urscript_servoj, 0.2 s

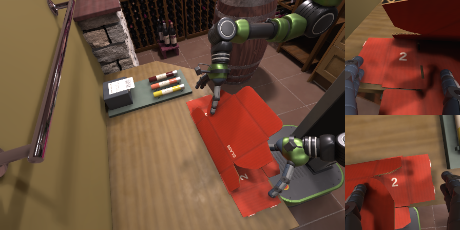R joints 3 1 100 42 -83 84, 545 -169 899, 34 2 -94, -5 -100 -4, 126, tips 0 -74 146, 12 74 147, -12 74 147. L joints -7 -20 95 67 -35 29, 495 136 839, 85 5 -52, 2 -100 -6, 126, tips 0 76 146, 12 -74 147, -12 -75 146. Torso joints 710. Base. Camera 750 266 1410, -8 -61 -78, -95 28 -12
servoj([0.0580, 0.0138, 1.7489, 0.7410, -1.4520, 1.4716]) # right
rq_move(0) # right
set_thumb([0.000, -0.074, 0.146]) # right
set_index([0.012, 0.074, 0.147]) # right
set_middle([-0.012, 0.074, 0.147]) # right
servoj([-0.1141, -0.3536, 1.6538, 1.1620, -0.6071, 0.5095]) # left
rq_move(0) # left
set_thumb([0.000, 0.076, 0.146]) # left
set_index([0.012, -0.074, 0.147]) # left
set_middle([-0.012, -0.075, 0.146]) # left
set_torso([0.710])
set_base([0.000, 0.000, 0.0000])

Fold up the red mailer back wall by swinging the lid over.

servoj([0.0480, 0.0161, 1.7166, 0.7358, -1.4257, 1.4555]) # right
set_thumb([0.000, -0.076, 0.145]) # right
servoj([-0.1272, -0.3482, 1.6406, 1.1333, -0.5871, 0.5361]) # left
rq_move(16) # left
set_thumb([0.000, 0.072, 0.147]) # left
set_middle([-0.012, -0.071, 0.148]) # left
set_base([0.000, 0.000, 0.0003])
